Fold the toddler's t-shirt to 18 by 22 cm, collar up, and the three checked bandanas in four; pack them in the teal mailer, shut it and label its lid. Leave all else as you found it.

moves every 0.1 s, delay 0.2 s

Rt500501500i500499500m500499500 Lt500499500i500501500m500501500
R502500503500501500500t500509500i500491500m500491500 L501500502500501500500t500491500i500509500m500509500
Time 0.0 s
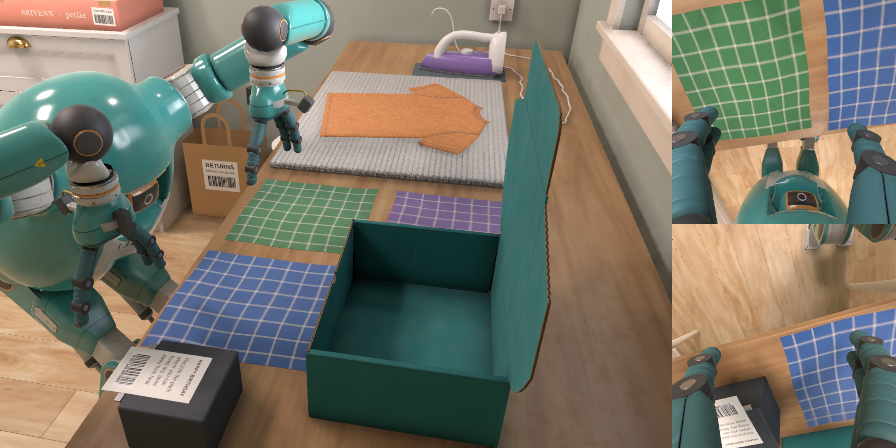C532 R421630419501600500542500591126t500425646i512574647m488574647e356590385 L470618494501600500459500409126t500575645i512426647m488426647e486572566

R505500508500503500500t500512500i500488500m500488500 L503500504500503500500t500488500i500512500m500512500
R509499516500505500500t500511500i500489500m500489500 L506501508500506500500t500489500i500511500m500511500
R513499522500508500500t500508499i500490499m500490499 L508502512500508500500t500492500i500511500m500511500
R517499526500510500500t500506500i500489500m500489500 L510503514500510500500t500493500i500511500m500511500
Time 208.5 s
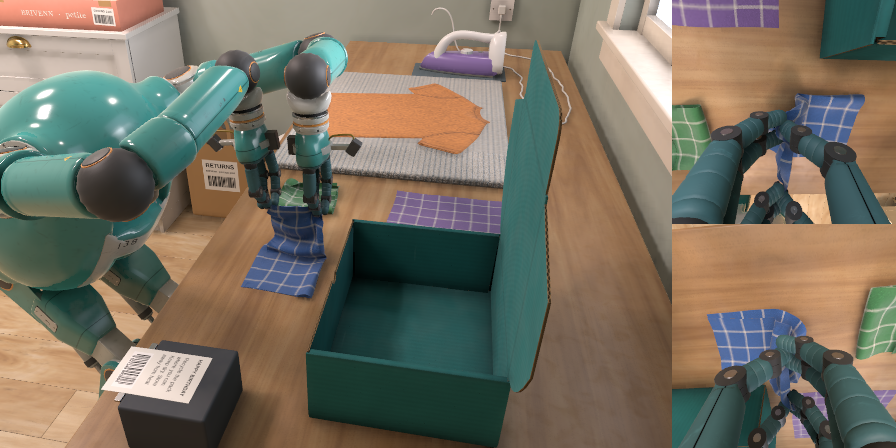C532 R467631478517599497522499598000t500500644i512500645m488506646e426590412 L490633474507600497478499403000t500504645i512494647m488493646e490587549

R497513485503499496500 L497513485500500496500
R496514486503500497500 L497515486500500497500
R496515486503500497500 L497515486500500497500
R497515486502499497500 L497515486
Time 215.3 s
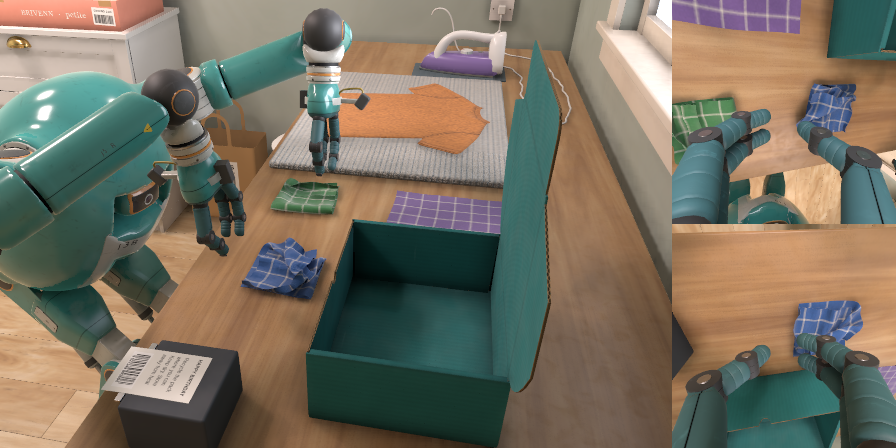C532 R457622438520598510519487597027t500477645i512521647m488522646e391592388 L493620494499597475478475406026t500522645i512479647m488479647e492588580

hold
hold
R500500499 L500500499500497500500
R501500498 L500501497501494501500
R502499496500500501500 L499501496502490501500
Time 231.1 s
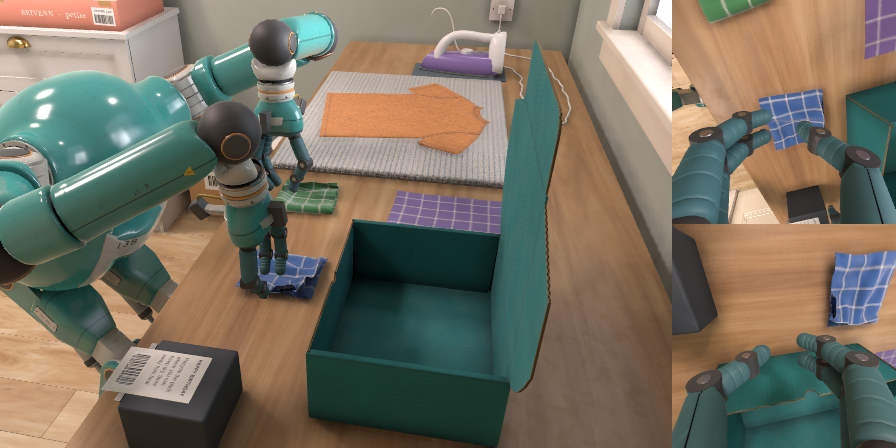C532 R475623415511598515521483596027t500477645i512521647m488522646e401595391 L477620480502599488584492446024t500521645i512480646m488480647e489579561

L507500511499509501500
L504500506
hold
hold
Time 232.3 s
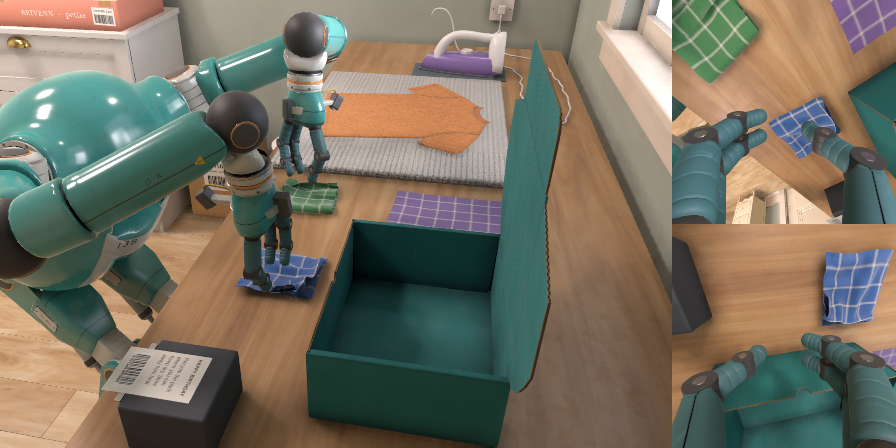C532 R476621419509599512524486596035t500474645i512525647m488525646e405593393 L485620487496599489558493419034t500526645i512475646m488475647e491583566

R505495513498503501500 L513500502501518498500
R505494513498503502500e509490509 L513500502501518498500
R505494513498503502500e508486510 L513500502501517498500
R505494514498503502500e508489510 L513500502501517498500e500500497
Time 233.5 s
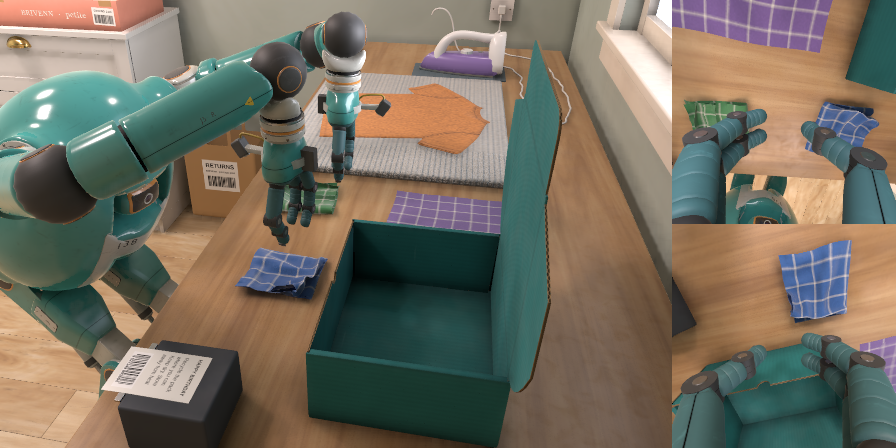C532 R482614436502600503538496592035t500473645i512526647m488526646e417582406 L502620490498600497483497402034t500526645i512475646m488475647e491584563

R504495511498502501500 L510500502501515499500e497493500
R503496508499502501500 L508500502501512499500
R502497507499501501500 L506500501501508499500
R502499503 L503500500500504499500
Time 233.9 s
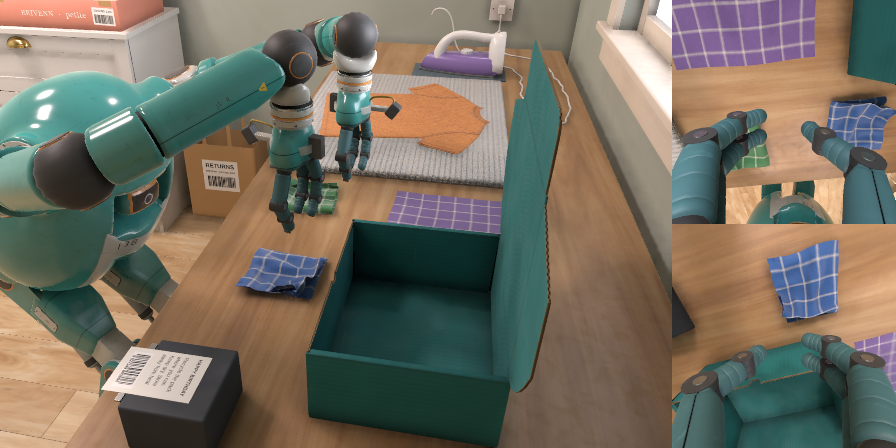C532 R484612441500600500541499591035t500473645i512526647m488526646e421580411 L507620491500600499462499408034t500526645i512475646m488475647e491582562

R501500501 L501500500
L500500501500500500500
hold
L500500500 B501501501
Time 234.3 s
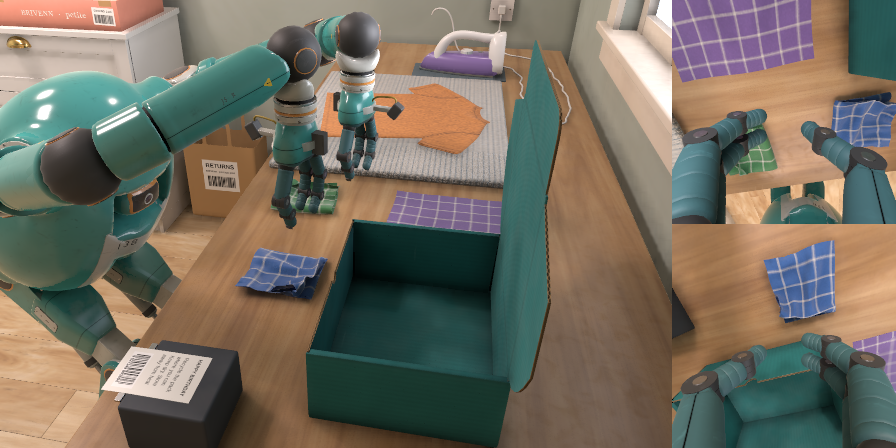C532 R484612442500600500542500591035t500473645i512526647m488526646e421580412 L508620492500600500458500409034t500526645i512475646m488475647e491582562

B505505511
B511513528
B517522545
B521527554
B522527554
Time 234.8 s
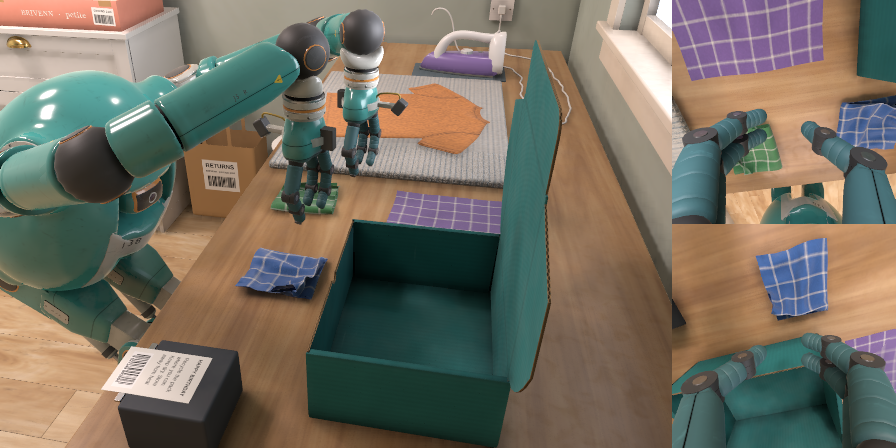C532 R493611450500600500536500593035t500473645i512526647m488526646e436580419 L513620501501600500463500407034t500526645i512475646m488475647e494582574

B518523546
B512514530
hold
hold
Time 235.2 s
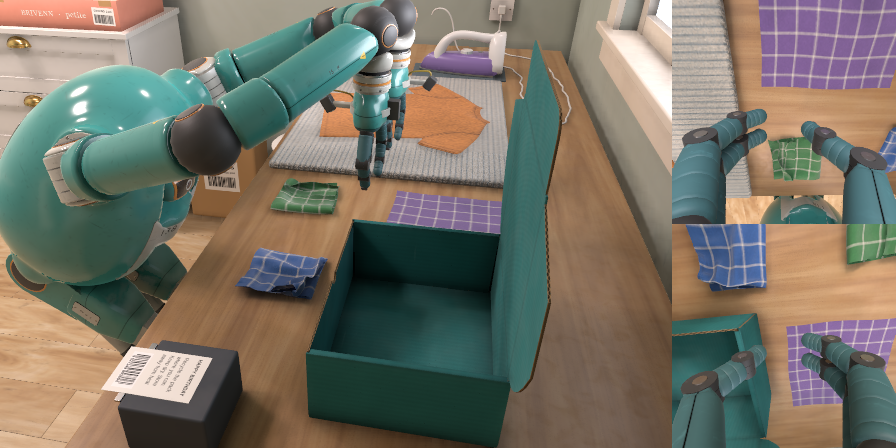C532 R516612478499600500522501598035t500473645i512526647m488526646e461580436 L529621531500600499478499403034t500526645i512475646m488475647e497582598

hold
hold
hold
hold
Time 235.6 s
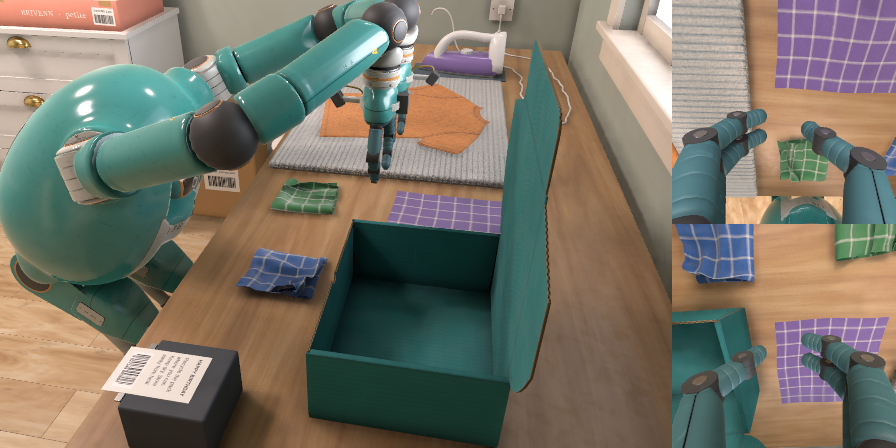C532 R516612478500600500521500598035t500473645i512526647m488526646e461580435 L528620532500600500478500402034t500526645i512475646m488475647e497582597

hold
R502505499 L502504499
R504512499501500500500 L504509499
R506520497 L506515498
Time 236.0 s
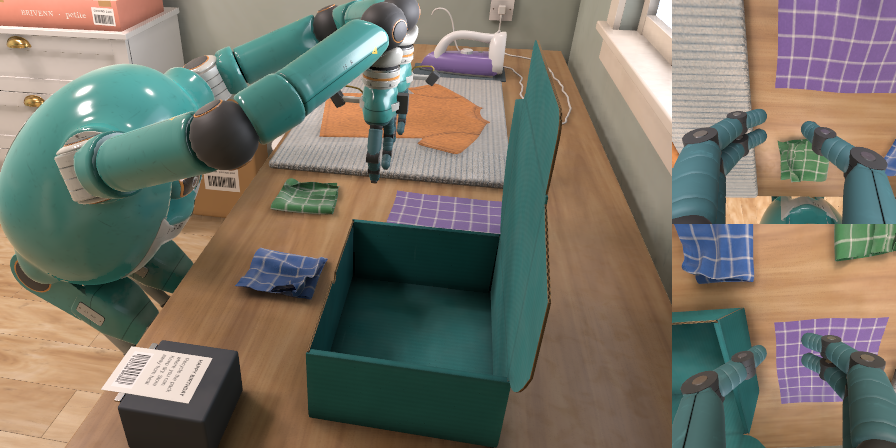C532 R516612478500600500521500598035t500473645i512526647m488526646e461581435 L529621532500600500478500402034t500526645i512475646m488475647e497582597

R507525496502500499500 L508520497
R507530497 L508524497
R507532497502500500500 L508525497
R506533497502501500500 L507526498
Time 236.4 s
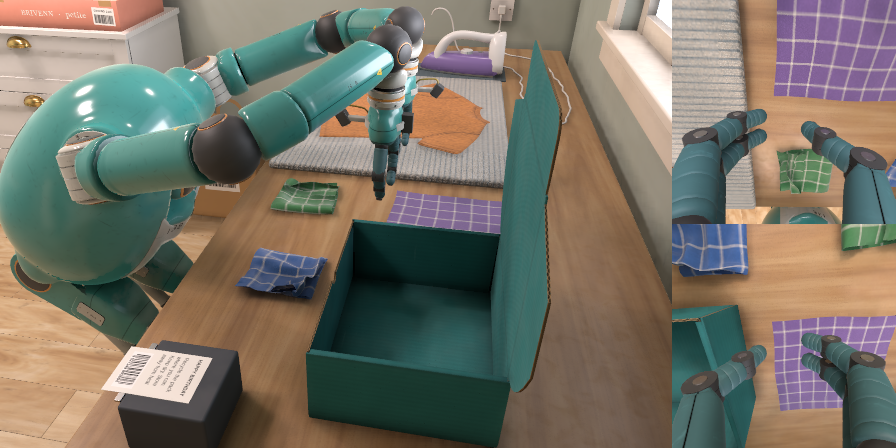C532 R519623477501600502521498598035t500473645i512526647m488526646e462586432 L532629531500600500478500402034t500526645i512475646m488475647e499586596

R505533497502501499500e499515491 L506527498
R505533498e500512494 L505528498
R504533499 L505528499
R502532500 L504528500
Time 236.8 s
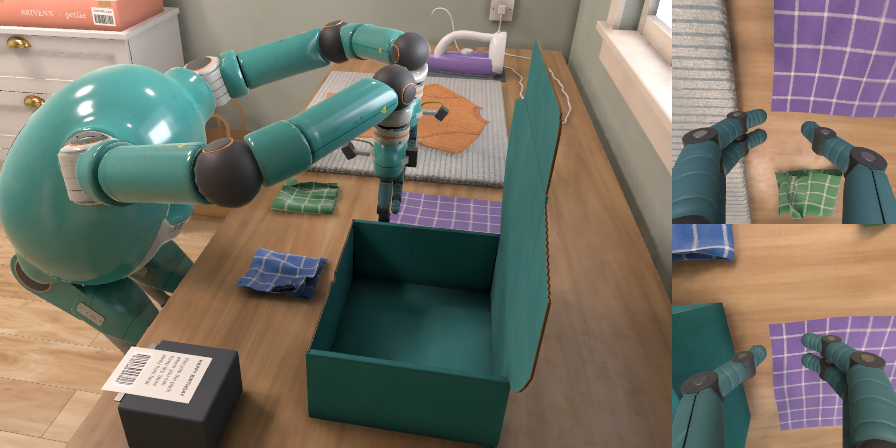C532 R522637476501600505522495597035t500473645i512526647m488526646e462593429 L534641530500600500478500402034t500526645i512475646m488475647e500592596

R501529500 L501526500
R501522500 L500521500
R500515500 L500515500
R500508500501500500500 L500508500
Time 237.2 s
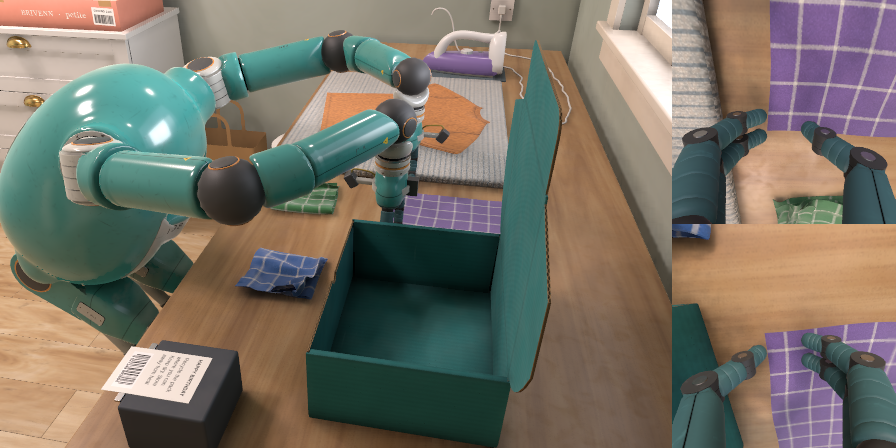C532 R523649476501600504522495597035t500473645i512526647m488526646e463599428 L535652530500600500478500402034t500526645i512475646m488475647e501597597

hold
R500504500 L500503500500500501500
hold
Rt500503501i500496500m500496500 L500503499t500497500i500503500m500503500
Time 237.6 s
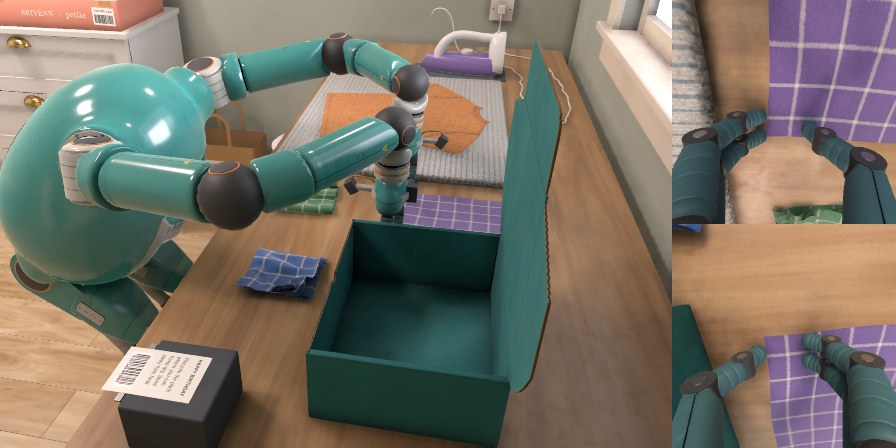C532 R523650476502600505522495597035t500474645i512526647m488526646e463600428 L535653530500600500478500402034t500526645i512475646m488475646e501598597

R500504502t500504501i500495500 L500503498t500496500i500504500m500504500
R501504503i500495500m500495500 L500503497t500496500
R501504504t500505500i500495500m500495500 L500503497t500496500i500504500m500504500
R501505505t500506500i500495500m500495500 L500503498t500496500i500504500m500504500
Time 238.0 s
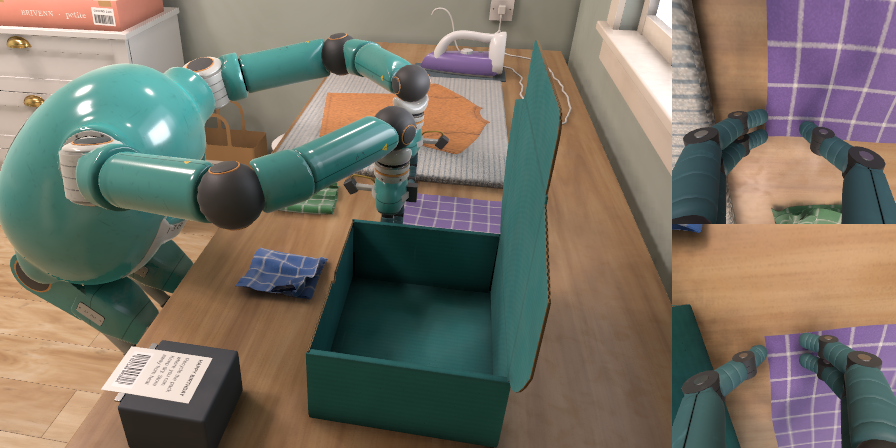C532 R523650476501600504522495597030t500474646i512521647m488522646e463600428 L535653529500600500478500402029t500523645i512477646m488477646e502598596

R501504505t500506499i500495500m500495500 L500503497t500496501
R501504504t500506500i500495500m500495500 L500503497t500496501i500504501m500504501
R501504504t500506500i500495500m500495500 L500503497t500496501i500504501m500504501
R501504504t500505500i500495500m500495500 L500503498t500496500i500504500m500504500
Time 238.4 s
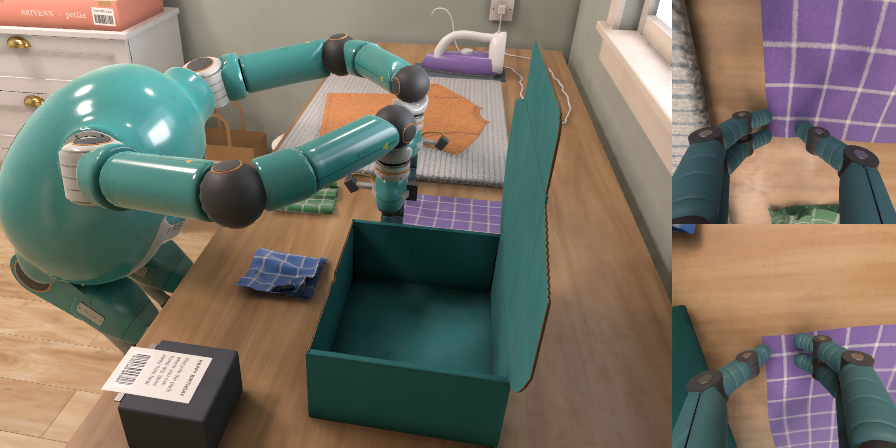C532 R523650477501600504522495597020t500478646i512516647m488516646e464600429 L535653528500600499478499402020t500518645i512481646m488481646e502598595

R501504504t500506500i500495500m500495500 L499503497t500495500i500505500m500506500
R502504504t500506500i500495500m500495500 L499503497t500495500i500506500m500506500
R502504504i500495500m500495500 L500503497t500495500m500505500
R501504504t500506500i500495500m500495500 L500503497t500495500i500505500m500506500
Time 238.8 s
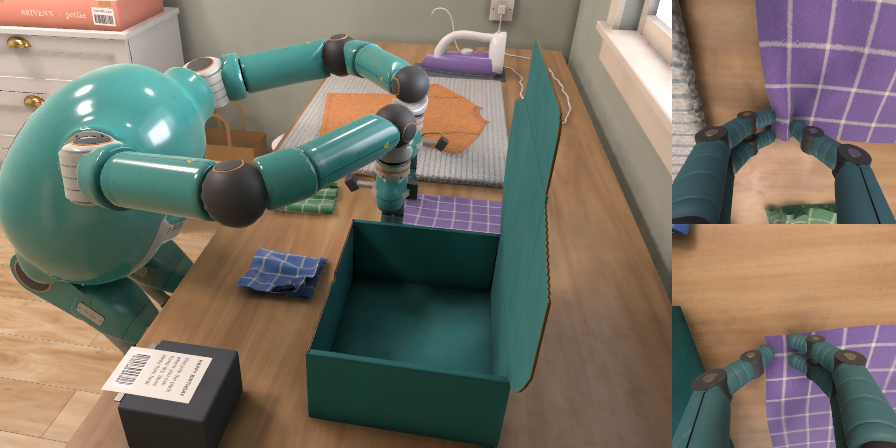C532 R523650479501600505522495597010t500483646i512510647m488511647e464600430 L535653527500600499478499402010t500513645i512485647m488486647e502598594

R501504505t500506500i500494500m500495500 L500503497t500495500i500506500m500506500
R501504505i500494500m500495500 L500503498t500496500m500506500
Rt500505500i500494500m500495500 L500503499t500496500i500506500m500506500
Rt500505500m500495500 Lt500495500i500506499m500506499
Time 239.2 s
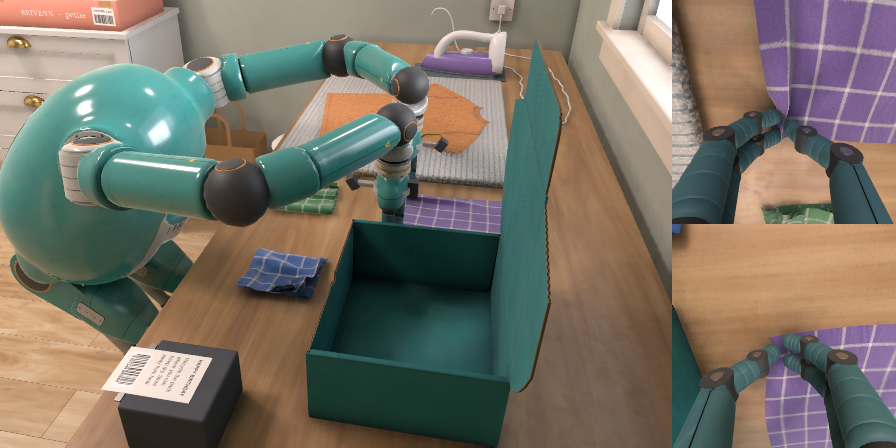C532 R524650480501600505522495597000t500489646i512504647m488505647e465600431 L534653526500600500478500402000t500507645i512490647m488492647e502598593

Rt500506500 Li500507499m500507499
Rt500506499 Lt500499499i500507499m500507499
Rt500507499 Lt500493497i500507497m500507497
Rt500507496i500495497m500494497 Lt500481490i500516492m500516492
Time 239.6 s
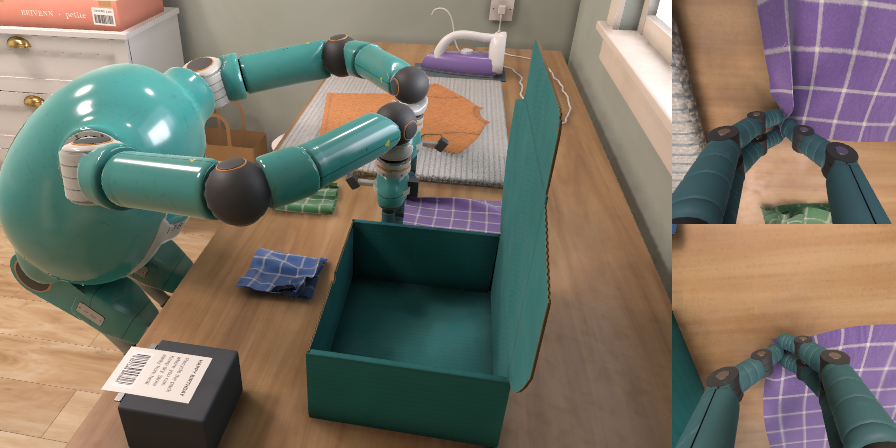C532 R524650480502600505522495597000t500492647i512501647m488503647e465600431 L534652526500600500478500402000t500507647i512492648m488493648e502598593

Rt500518490i500486492m500485492 Lt500470482i500523487m500523487
Rt500528482i500478487m500477487 L500504500t500468478i500525485m500526484
Rt500529480i500476485m500475485 Lt500469479m500525485
R500500499t500526482i500477486m500481488 L500501501t500471480
